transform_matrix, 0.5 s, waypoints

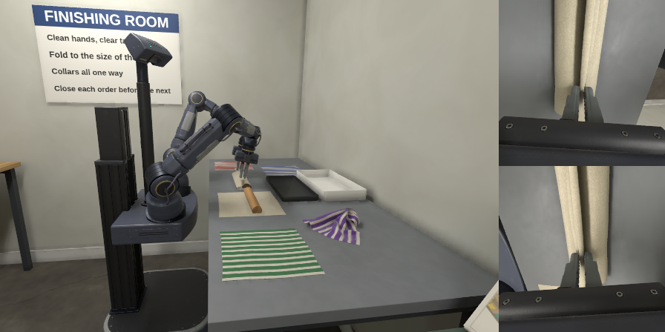R 404 79 54, -19 -1 -98, 98 0 -19, 8. L 404 240 52, -20 0 -98, -98 0 20, 7. Base. Camera 246 -1209 401, 14 96 -22, 99 -14 1
right matrix: -0.003 0.981 -0.194 0.404 1.000 0.002 -0.007 0.079 -0.007 -0.194 -0.981 0.054; gripper: 0.008
left matrix: 0.003 -0.980 -0.200 0.404 -1.000 -0.002 -0.003 0.240 0.002 0.200 -0.980 0.052; gripper: 0.007
base: 0.000 0.000 0.000

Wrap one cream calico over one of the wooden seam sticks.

right matrix: -0.005 0.952 -0.307 0.429 1.000 0.003 -0.007 0.079 -0.005 -0.307 -0.952 0.050
left matrix: 0.004 -0.950 -0.311 0.429 -1.000 -0.003 -0.004 0.240 0.003 0.311 -0.950 0.049
